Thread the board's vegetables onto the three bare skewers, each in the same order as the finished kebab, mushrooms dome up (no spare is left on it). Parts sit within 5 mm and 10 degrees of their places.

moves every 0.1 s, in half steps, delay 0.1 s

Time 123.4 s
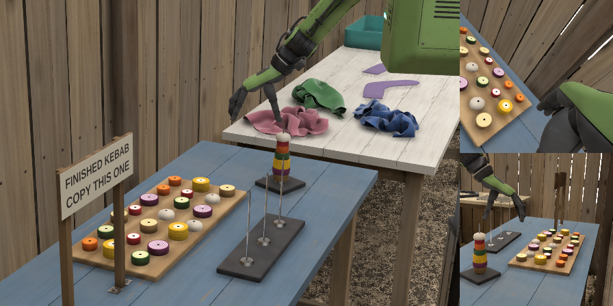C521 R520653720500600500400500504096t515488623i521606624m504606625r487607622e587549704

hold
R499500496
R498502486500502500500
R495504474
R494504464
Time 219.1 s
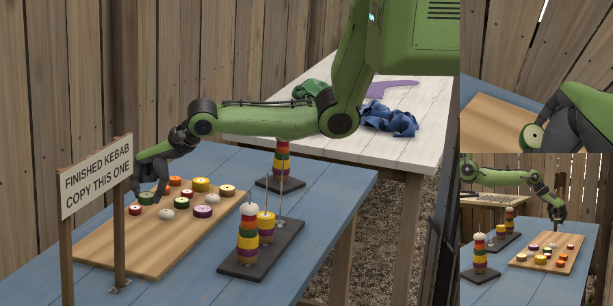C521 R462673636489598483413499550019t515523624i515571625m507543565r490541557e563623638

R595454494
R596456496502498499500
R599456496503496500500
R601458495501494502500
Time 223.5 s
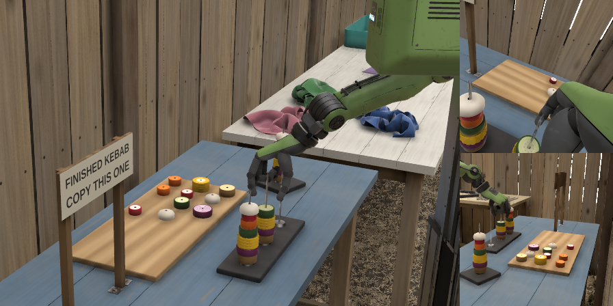C521 R526667635491596473406500533028t515517624i515577625m507543573r490540565e618596667

R473414525508496497500t500503500i500498500
R454436546503510498500t499500500i500499500
R436462565501518502500
R425484573499518506500t500499500
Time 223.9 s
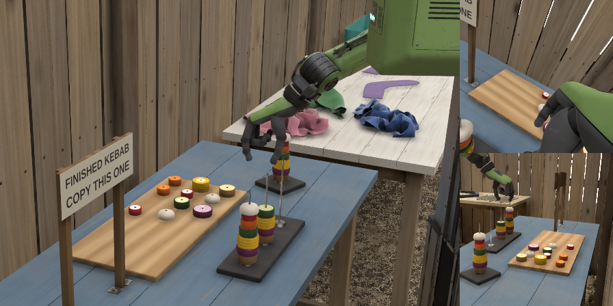C521 R520649640494598480405500530024t515520624i515574625m507543574r490540566e601579689

R428500571499518508500
R437508566501520512500
R457508546503526510500
R478508524503532508500
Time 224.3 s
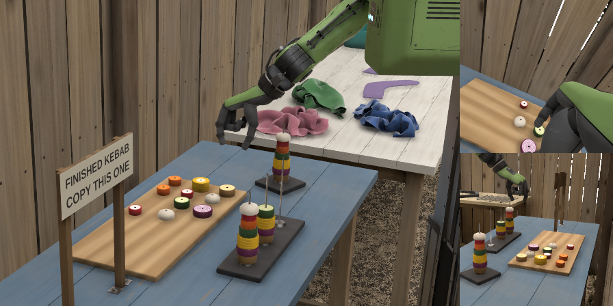C521 R505648656486597481410496543025t515519624i515574625m507543574r490540566e586569697

R485508513504536502500
R479506513504538499500
R469510523503538498500
R459516535502538499500
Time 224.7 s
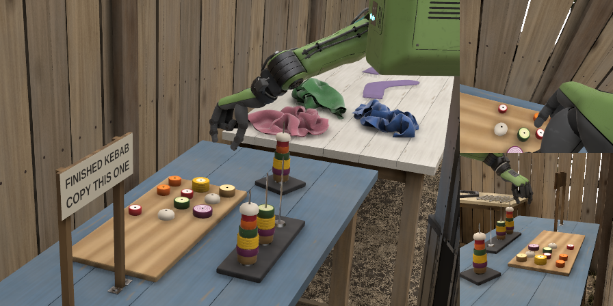C521 R500649661479597488424492565025t515519624i515574625m507543574r490540566e592587687

R448524548500538497500
R440530560500536497500
R433536567499534498500
R431542571499530498500
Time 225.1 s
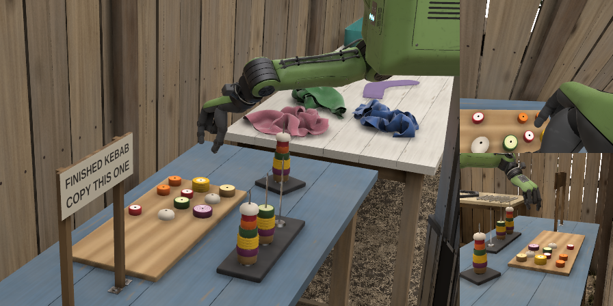C521 R490655671479598494445493583025t515519624i515574625m507543574r490540566e585603675

R432548573498524497500
R433552574496520498500
R436558572497514500500
R441564568496510501500
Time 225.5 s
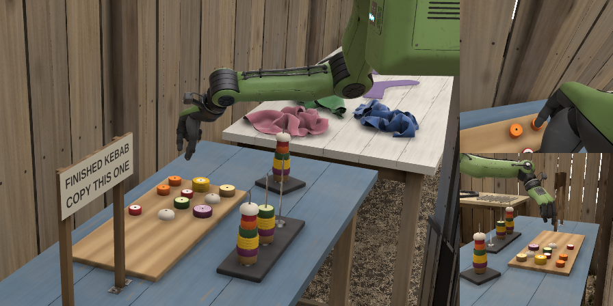C521 R475666685480598495462497592025t515519624i515574625m507543574r490540566e568610667

R454568556496502501500
R466566542498494501500
R483552527500490500500
R496534515501492502500
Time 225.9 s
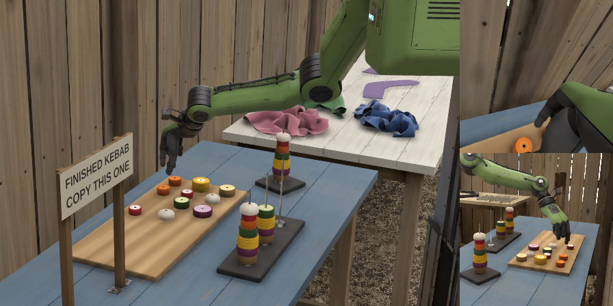C521 R464681696481598492464501593025t515519624i515574625m507543574r490540566e551611660

R503516508501494502500
R504504505
hold
hold
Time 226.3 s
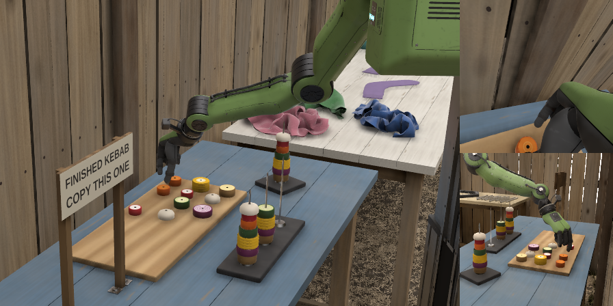C521 R463686697481598491459500591025t515519624i515574625m507543574r490540566e548610659

hold
hold
R500512500500498500500
R500526500500494500500
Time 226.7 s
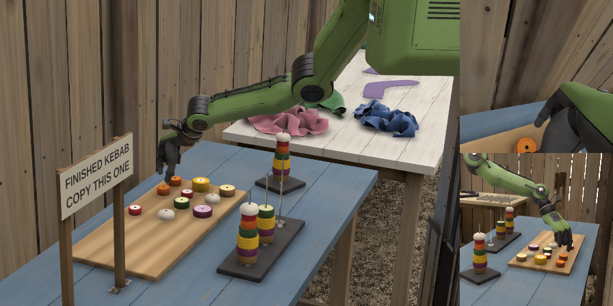C521 R463686698481598492459500591025t515519624i515574625m507543574r490540566e548610659

R500536500500490500500
R498538501500490500500t500504500i500497500
R500530500500492500500t500505500i500496500
R500516500t500505500i500496500
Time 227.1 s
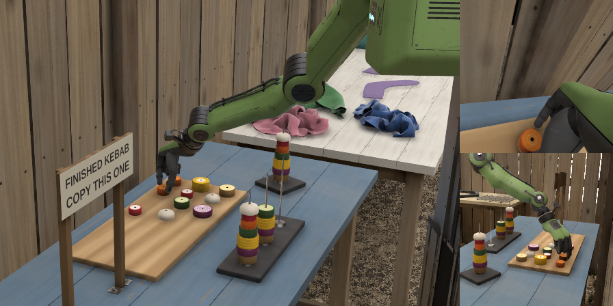C521 R463694698481598490453500589022t515521624i515573625m507543574r490540566e544610657

R500506500t500504500i500496500
Rt500504500i500496500
Rt500501500i500499500
Rt500505499i501495499m500500499r500500499
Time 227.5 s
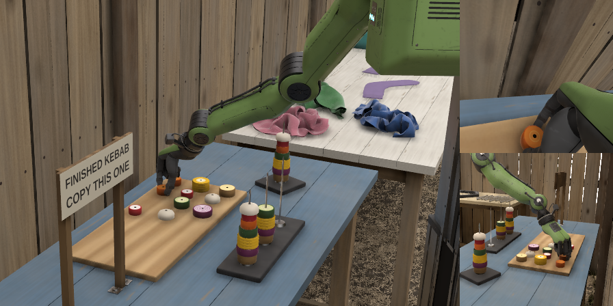C521 R463695698481598490452500588017t515524625i515570625m507543574r490540566e541609656

R500498500t500508498i501492498m500500497r500500497
R500486500500504500500
R503470498500506500500t501509498i501491498m500500497r500500497
R515456487500506500500m500500497r500500497
R529446471500506500500m500500497
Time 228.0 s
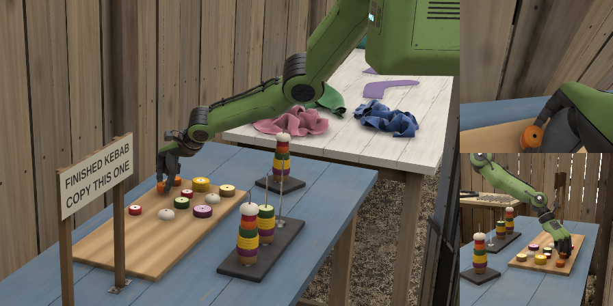C521 R463692698481598491455500589016t515525624i515569625m507544571r490540563e545610657

R542444456503500500500t500508498m500500497r500501497
R553444444503494500500
R559446434503488500500m500500497r500501497
R562446432504482502500
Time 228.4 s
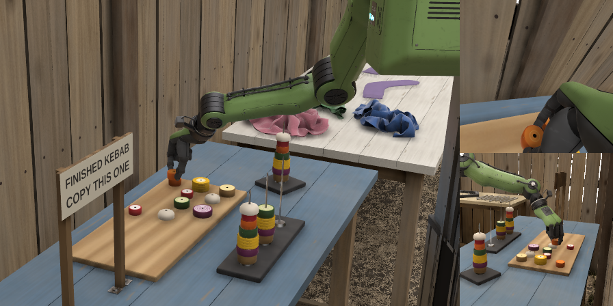C521 R472680689481598492455498589016t515526624i515569625m507544567r490541559e563612663

R565450430502478503500m500500497r500501498
R565454430501474502500
R564456428501470502500
R564458428501466502500m500501499r500501499
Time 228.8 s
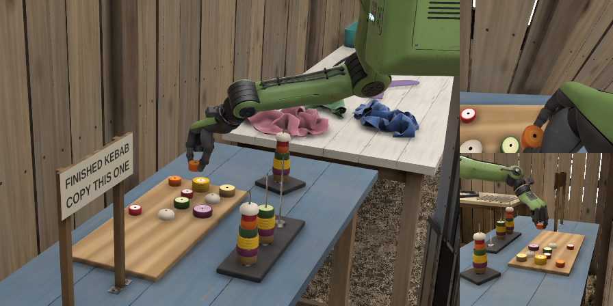C521 R486669675481598492442495581016t515526624i515569625m507544564r490542556e582608670

R563462431501464502500
R560466436498464501500
R554470442498464501500
R552472446497462500500
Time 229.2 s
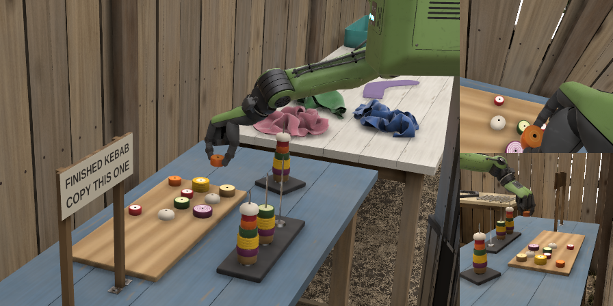C521 R499660661483598488423494564016t515526624i515569625m507545563r490543556e595598678

R551474448497462500500
R550476450498464497500
R554474445496468495500
R559472439497472492500
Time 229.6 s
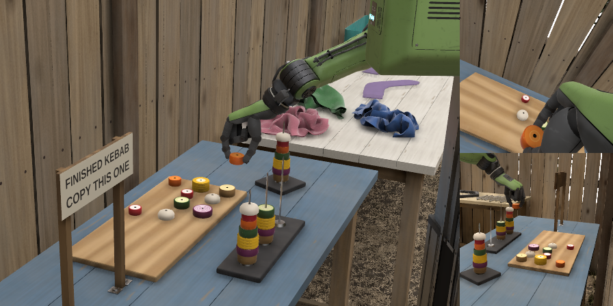C521 R510654650487598483409495541016t515526624i515569625m507545563r490543556e599585686

R559478439500476493500
R555488447499480496500
R538502464
R520512483
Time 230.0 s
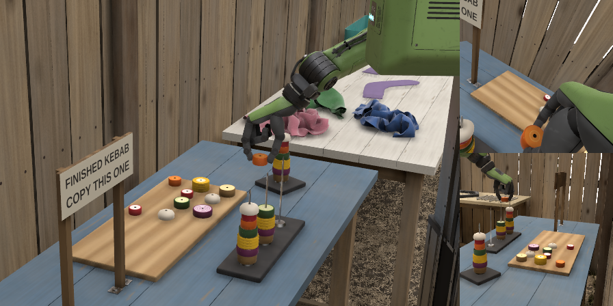C521 R523649637495598480403500523016t515526624i515569625m507545563r490543556e605581686

R508512494500502500500
R502506499
hold
hold
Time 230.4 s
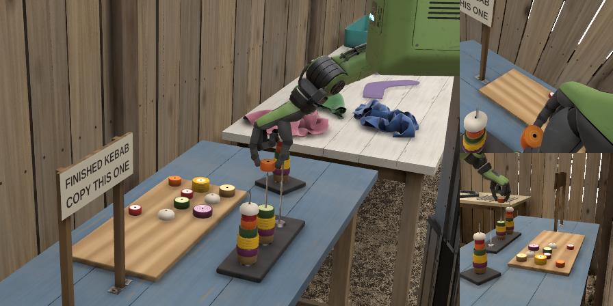C521 R525651635495598480403500523016t515526624i515569625m507545563r490543556e610585681

R500504500
R502508499
R502510499500502500500
R500512500500504500500
